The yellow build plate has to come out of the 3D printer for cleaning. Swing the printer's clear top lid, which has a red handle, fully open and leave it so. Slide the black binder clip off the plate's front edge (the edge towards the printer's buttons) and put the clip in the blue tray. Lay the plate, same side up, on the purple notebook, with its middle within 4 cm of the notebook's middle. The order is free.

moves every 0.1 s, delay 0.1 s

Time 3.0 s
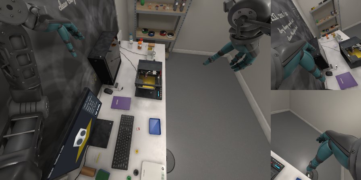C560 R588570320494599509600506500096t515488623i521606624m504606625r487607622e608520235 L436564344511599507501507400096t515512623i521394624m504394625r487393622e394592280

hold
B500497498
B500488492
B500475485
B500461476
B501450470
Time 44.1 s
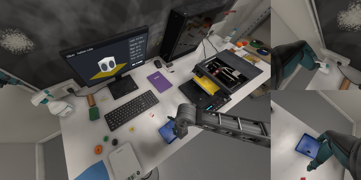C560 R561652271481593532546537420096t515489623i523605624m506604626r490541566e628567236 L373581304514597520599487495009t515470624i515436626m506456574r490460565e366527205

hold
hold
R519499507505500503500t500506501i500497501m500496500
R539498515511500506500t500518501i500488501m500487500
R553497518514500508500t500517501
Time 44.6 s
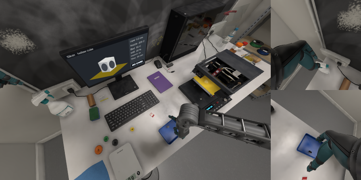C560 R567652275478590538544544422093t515494624i523602625m506602625r490541566e633568228 L373581304513597521599487495009t515470624i515436626m506456574r490460565e367527205

R553498518515500508500t500514501i500488500m500487500
R551498520515500508500t500515500i500489499m500488500
R550498520515500508500t500515500i500488500m500488500
R551498519514500508500t500514500i500488500m500488500
R551498519514500507500t500509500i500487500m501488500
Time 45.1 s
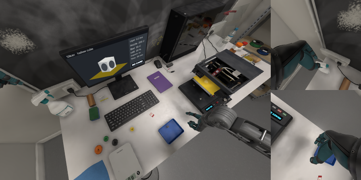C560 R592650285466573559536568436049t515519624i523582625m506582625r490541566e639571199 L373581304514597520599487495009t515470624i515436626m506456574r490460565e366527205

R550498519514500507500t500501500i500488500m501488500
R550498520515500508500t500501500i500495500m500495500
R551499520515500508500t500498500e498506479
R551499520515500508500t501504500i500499500m500499500r500500499
R550499520514500508500t500502500m500498500r500500501
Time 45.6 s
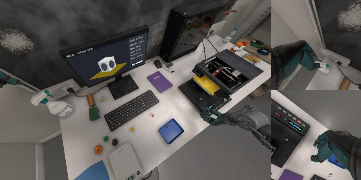C560 R617648296457551574525586455037t515521624i523572625m506573625r490541566e639573187 L374581304514597520599487495009t515470624i515436626m506456574r490460565e366527205

R550498520514500508500t500504500i500498500r500499500
R550499520514500507500t500499500i501500500m500501500r500500501
R550499520515500507500t500499500i500499500m500499500
R550499520514500508500t500499500
R550499520514501508500m500499500e502500528
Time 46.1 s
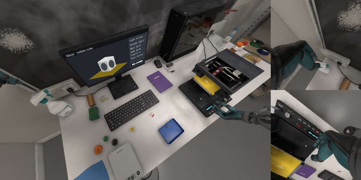C560 R642646306451526583512597477033t515523624i524570625m506570625r490540566e640573192 L373581304513597520599487495009t515470624i515436626m506456574r490460565e366527205

R550499521514501508500e500501536
R547498520514500507500
R531498514510500504500
hold
hold
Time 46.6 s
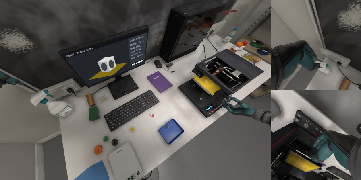C560 R659645314450505586502600495033t515523624i523570625m506570625r490540566e639575205 L374581304514597520599487495009t515470624i515436626m506456574r490460565e366527205

R500500499
hold
R497498507
R490496518
R485494527
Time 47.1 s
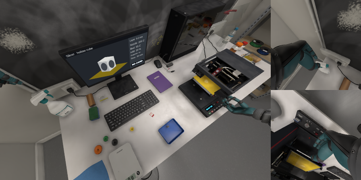C560 R658644317450506587503600495033t515523624i523570625m506570625r490540566e639575207 L374581304514597520599487495009t515470624i515436626m506456574r490460565e366527205

R485494529
R488496525
R489498520
R490500517
R491500516
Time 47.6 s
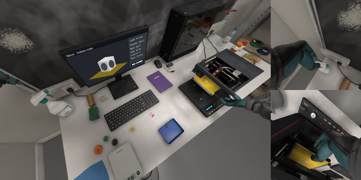C560 R652643329450506587503600495033t515523624i523570625m506570625r490540566e637575215 L373581304513597520599487495009t515470624i515436626m506456574r490460565e366527205

R493500512
R496500507
hold
hold
Rt500505500i500496500m500495500
hold
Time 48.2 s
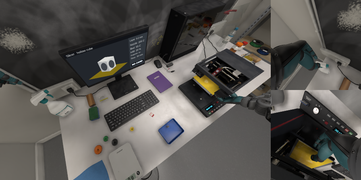C560 R650643332450506587503600495032t515523624i523570625m506570625r490540566e636575218 L373581304514597520599487495009t515470624i515436626m506456574r490460565e366527205

Rt500505500i500495500
Rt500505500i500495500m500495500
Rt500504500i500495500m500500501
Rt500504500i500501500m500501500
Rt500504500
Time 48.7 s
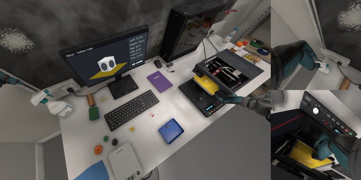C560 R650643332450506587503600495020t515530624i524565626m506565626r490540566e636575218 L373581304514597520599487495009t515470624i515436626m506456574r490460565e366527205

Rt500501499i500497499m500498499
Rt500504499i500493499m500495499r500500499
Rt501509497i499490498m500492498r500500497
Rt502516495i498489497m499490497
Rr500500497
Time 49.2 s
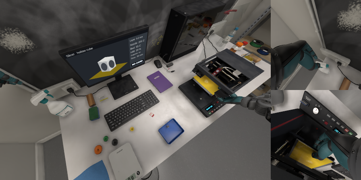C560 R650643332450506587503600495016t515533624i524564626m506564625r490541564e636575218 L373581304514597520599487495009t515470624i515436626m506456574r490460565e366527205

Rr500500497
Ri499489497
Rr500500497
Rr500501497
hold
Rr500501497
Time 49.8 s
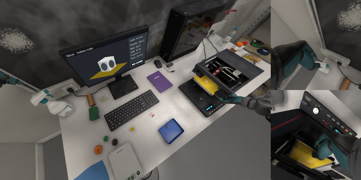C560 R650643332450506587503600495016t515533624i524564626m506564625r490541559e636575218 L373581304513597520599487495009t515470624i515436626m506456574r490460565e366527205

hold
R501498500
Rr500501499
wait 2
R502498497
R504498494
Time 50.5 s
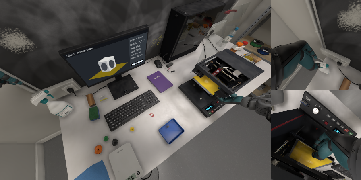C560 R650643332450506587503600495016t515533624i524564626m506564626r490543556e636575218 L373581304513597520599487495009t515470624i515436626m506456574r490460565e367527205

R505498492
R506498491
R507497489t501514495m500491496
R508497485
R510497480i499496499
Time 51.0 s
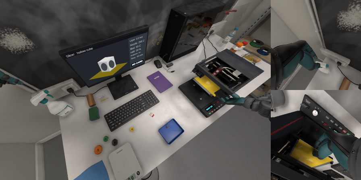C560 R652641328450505587502600495000t516540622i523555624m506556622r490543556e637574213 L373581304514597521599487495009t515470624i515436626m506456574r490460565e366527205

R510498480500500500500t501507498m500498500
R507498487i499496499
R503499495i499495498m500497499
Rt500508498i499494498m500496499
hold
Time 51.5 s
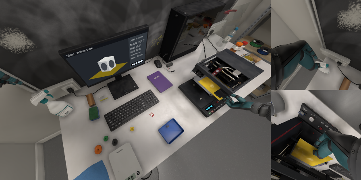C560 R655640322450505587503600495000t516542622i522555624m506555623r490543556e638574209 L374581304514597520599487495009t515470624i515436626m506456574r490460565e366527205

hold
Rt501509496i500493498m500495498
hold
Rt501510496
R500501500
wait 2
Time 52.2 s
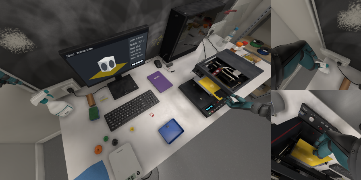C560 R655640322450505587503600495000t516542622i524554624m506554623r490543556e638574209 L373581304514597520599487495009t515470624i515436626m506456574r490460565e366527205

hold
R507498488502500501500t502521491i497488495m499490495
R514496474503500502500t503528486i496485493m499487493
R523496458504500502500t503528485i496484492m499487493
R526496452504500502500t504529484i497483492m499486492
R529497449504500502500t505530483i500482491
